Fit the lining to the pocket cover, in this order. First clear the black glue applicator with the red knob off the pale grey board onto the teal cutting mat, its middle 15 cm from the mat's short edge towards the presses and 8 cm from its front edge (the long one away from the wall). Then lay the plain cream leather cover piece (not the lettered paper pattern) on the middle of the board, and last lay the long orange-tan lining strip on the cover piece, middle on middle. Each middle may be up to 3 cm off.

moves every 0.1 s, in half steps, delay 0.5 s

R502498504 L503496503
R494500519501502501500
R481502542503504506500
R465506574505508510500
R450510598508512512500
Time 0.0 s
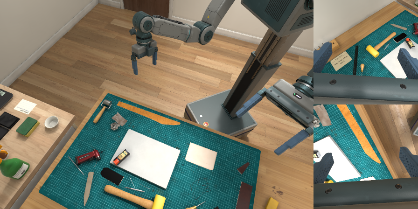C558 R486671401500597475571517568110e558658453 L560607290429552453455518588110e687561303

R441512617509516514500
R438512627511516515500
R435512630511516515500
R435512630511516515500
R439512626511516515500
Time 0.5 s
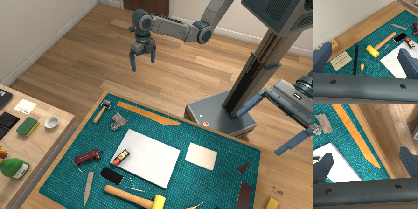C558 R481672410495597478573519566110e556660458 L560608290429553453455518588110e687561303

R443512619511516515500
R451508601509514514500
R460506582506510511500
R473504556505506507500
R487502532
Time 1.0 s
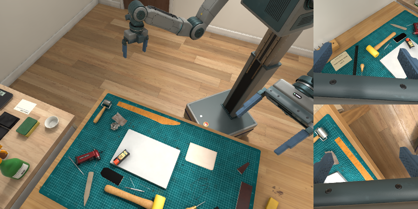C558 R467676435483598486578522559110e550665475 L560607290429553453455518588110e687561303

hold
hold
hold
hold
hold
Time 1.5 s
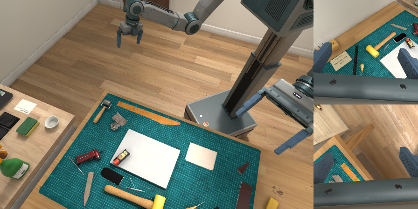C558 R459677451476597492580525554110e547667485 L560607290429553453455518588110e687561303

hold
R503496506
hold
hold
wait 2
L503496503
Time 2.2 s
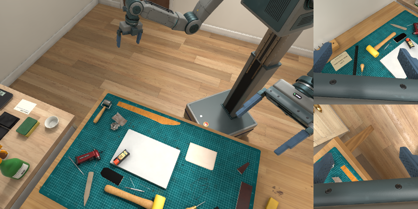C558 R459677451475597493580525554110e547667486 L560607290429553453455518588110e687561303

L501494499500500503500
L500492494499500504500
L498490487499500507500
L496490480499500510500
L495488476499500513500
L493486469499498516500
L493486464499498518500
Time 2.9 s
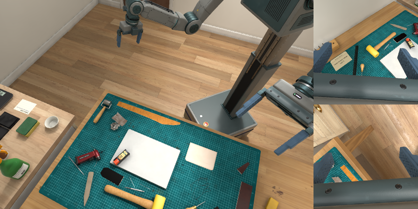C558 R459677452475597492580525554110e547667486 L559607290429552453455518588110e687562303

L491486459498496520500
L491488454498496523500
L491490448497496524500e501596493
L491494445498496526500e498622496
L490498442498496526500e492626500
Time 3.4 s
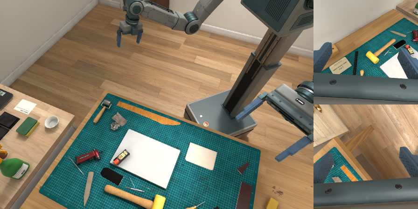C558 R459677451475597493580525554110e547667486 L558605285425546452453515587110e689572301

L492504441498494526500
L489512441498492526500
L486520444497490524500
L482528448497490524500
L477536451497490524500
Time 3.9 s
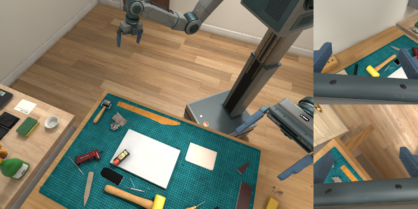C558 R459677451475597492580525554110e547667486 L554604273420532450449507586110e689591300

L473544456498490523500
L464552462500490521500
L458562472501490520500
L448568482501492517500
L439574496502492515500
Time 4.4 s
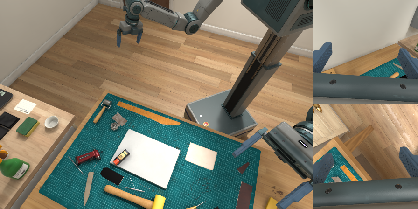C558 R459677451475597493580525554110e547667486 L551608261418518445444499583110e684619302

L429576506503492511500
L421580515503492508500
L413582524504490504500
L406588531508490500500
L400590538513488495500
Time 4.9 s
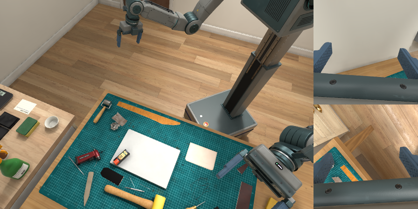C558 R459677451475597493580525554110e547667486 L543621254420507440439491579110e668647312

L393590546515488489500
L389588556516488485500
L387582567518488481500
L386576580519490477500
L386566591517492475500
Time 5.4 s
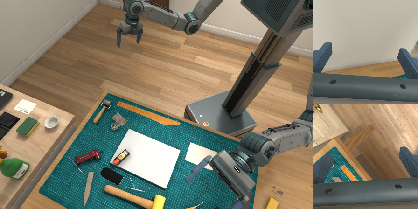C558 R459677451475597493580525554110e547667486 L525638256424506435435485575110e643665329

L390556602517494475500
L394544609515498475500
L400532615515500475500
L407522616512502475500
L417514614509504478500
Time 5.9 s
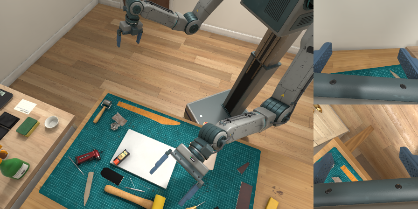C558 R459677451475597493580525554110e547667486 L502657268432523431427485567110e614669348

L427506609508504480500
L436500602506506484500
L446494592505504486500
L457494580504504487500
L466492567501504490500
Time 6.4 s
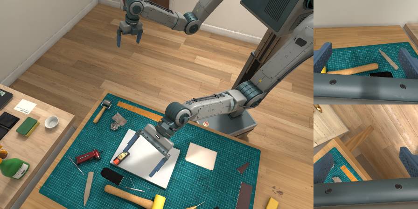C558 R459677452475597493580525554110e547667486 L478666293439543434424493565110e593664365

L475494551501504493500
L485492535501504496500
L492494520
hold
hold
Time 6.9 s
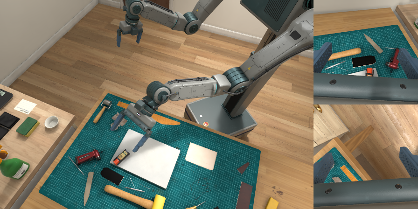C558 R459677452475597492580525554110e547667486 L467666310442551437426498567110e582658376

hold
hold
hold
hold
L506494500
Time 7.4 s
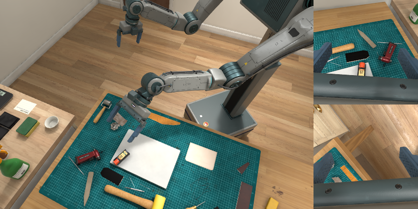C558 R459677452475597492580525554110e547667486 L464665316442553438427500568110e580656378

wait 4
R501500501 L503498500
R501506501e499508499 L503506500e496502499
R503520500e499520499 L503520500e496516499
R503534500e499536499 L504536501e496532499
R503548500e500548500 L501550501e496542499
R501560501e503554500 L501560501e497550497
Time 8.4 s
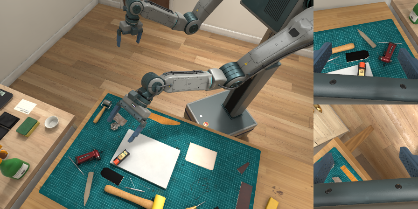C558 R459677452475597492580525554110e547667486 L464665316442553438427500568110e580657378

R501564501e503556500 L501562501e497550497
R501558501e500554500 L503558500e497550497
R503552500e499552499 L504552501e497548497
R503548500e497550497 L504548501e494548497
R503548500e499552499 L503548500e496548499
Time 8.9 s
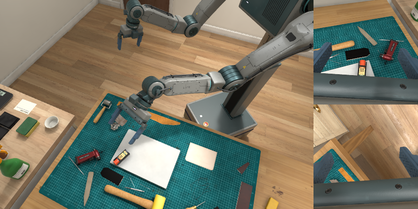C558 R459685452475597492580525554110e548674486 L464673316442553438427500568110e581664378

R503550500e499552499 L503550500e494548497
R503550500e499552499 L503550500e494548497
R501550501e499552499 L503550500e496548499
R501550501e499552499 L503550500e496548499
R501548501e497552497 L503548500e494548497
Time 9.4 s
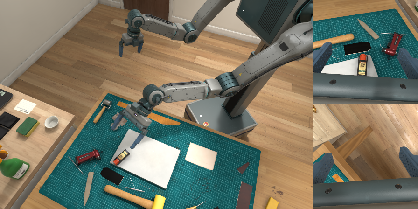C558 R459698452475597492580525554110e548686486 L465686316442553438427500568110e581675378

R503550500e497552497 L503548500e494548497
R503550500e499552499 L503550500e496548499
R503548500e499550499 L503548500e496548499
R503548500e499550499 L503548500e496548499
R503542500e494550497 L501542501e494546497
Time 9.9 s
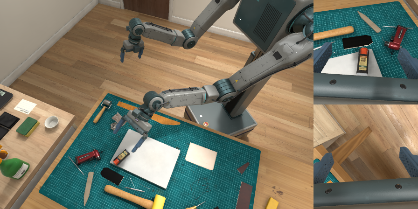C558 R459708452475597492580525554110e548697486 L464696316442553438427500568110e581686378

R500534500e493544496 L501534501e493542499
R500518500 L501520501
hold
hold
L504496501
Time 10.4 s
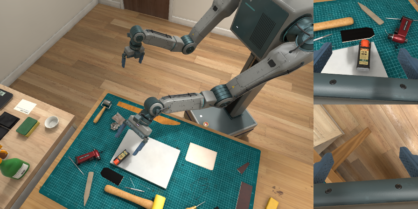C558 R459719452475597492580525554110e548708486 L465707316442553438427500568110e581697378

hold
hold
hold
L494516492500500500479
L488534484500500500460
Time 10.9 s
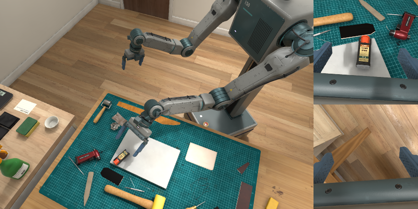C558 R459721452475597492580525554110e547711486 L464709316442553438427500568110e580701378

L482552475499502499460
L480556474500502500460
L481554477500502500500
L485550481500502500473
L487544485
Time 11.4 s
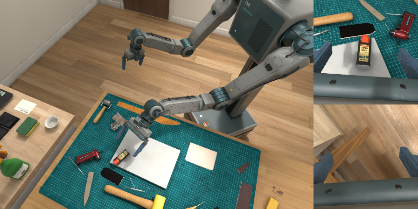C558 R459722452475597492580525554110e547711486 L464712315442553438427500568110e580700378

L491538489
L495526493
hold
L501500499
L503498500500500500460
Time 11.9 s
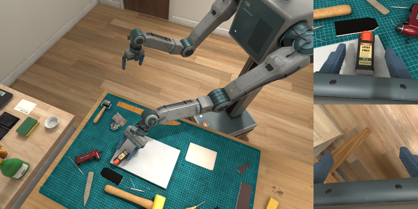C558 R459722452475597492580525554110e547711486 L459723310442553439428500569064e578696373

L503496500500500500460
L503496500500500500460
hold
L504498501500500500460
L504498501500500500467
